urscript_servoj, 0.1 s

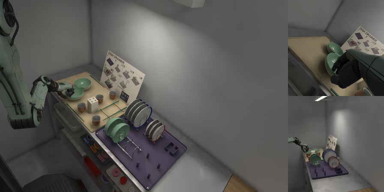R joints -65 -3 87 -41 -56 63, 376 379 857, 16 5 -99, 94 29 17, 12, tips 20 41 148, 31 72 150, 8 72 149, -13 49 79. Torso joints 832. Base. Camera 60 -622 1729, 59 51 -63, 74 -65 16
servoj([-1.1284, -0.0605, 1.5184, -0.7122, -0.9714, 1.0978])
rq_move(228)
set_thumb([0.020, 0.041, 0.148])
set_index([0.031, 0.072, 0.150])
set_middle([0.008, 0.072, 0.149])
set_ring([-0.013, 0.049, 0.079])
set_torso([0.832])
set_base([0.000, 0.000, 0.0000])

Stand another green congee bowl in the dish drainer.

rq_move(242)
set_thumb([0.020, 0.044, 0.148])
set_index([0.031, 0.068, 0.150])
set_middle([0.008, 0.068, 0.149])
set_ring([-0.013, 0.048, 0.079])
set_base([0.000, 0.000, 0.0005])
